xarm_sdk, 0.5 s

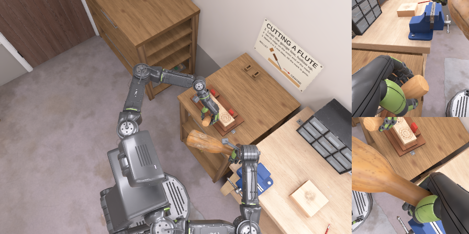R 450 -41 1071, -40 -17 -90, 68 60 -42, 0, tips 13 52 118, 20 40 121, 5 35 118, -11 44 118, -28 47 109. L 450 213 1000, -35 -29 -89, -70 71 4, 32, tips 7 -21 124, 22 -68 125, 4 -69 125, -12 -67 122, -28 -66 109. Base. Camera 107 -254 2278, 14 39 -91, 93 -37 -2
right.set_servo_cartesian([450.5, -41.3, 1070.5, -155.2, -7.0, 128.1])
right.set_gripper_position(0)
right.move_thumb(12.8, 51.8, 117.7)
right.move_index(20.1, 39.8, 120.9)
right.move_middle(5.3, 35.0, 117.5)
right.move_ring(-10.8, 43.9, 118.2)
right.move_little(-28.3, 46.7, 108.9)
left.set_servo_cartesian([449.6, 213.3, 1000.3, 177.2, -26.7, -134.2])
left.set_gripper_position(283)
left.move_thumb(7.4, -21.4, 123.8)
left.move_index(21.7, -68.1, 125.0)
left.move_middle(3.9, -68.6, 125.3)
left.move_ring(-12.3, -67.2, 121.9)
left.move_little(-27.8, -65.8, 109.3)
base.move(0.0, 0.0, 0.0)

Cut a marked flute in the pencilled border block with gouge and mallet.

right.set_servo_cartesian([483.4, -48.0, 1075.5, -155.8, -7.5, 134.4])
right.move_thumb(15.8, 77.8, 102.7)
right.move_index(17.1, 19.7, 107.9)
right.move_middle(4.7, 34.7, 117.8)
right.move_ring(-11.3, 43.5, 118.5)
right.move_little(-27.2, 46.7, 108.1)
left.set_servo_cartesian([459.2, 202.0, 993.6, 177.1, -27.1, -128.9])
left.set_gripper_position(146)
left.move_thumb(17.3, -64.4, 107.4)
left.move_index(20.4, -47.0, 117.9)
left.move_middle(4.1, -55.8, 120.1)
left.move_ring(-11.5, -60.6, 119.9)
left.move_little(-27.7, -65.7, 109.2)
base.move(0.1, 0.1, 0.0)
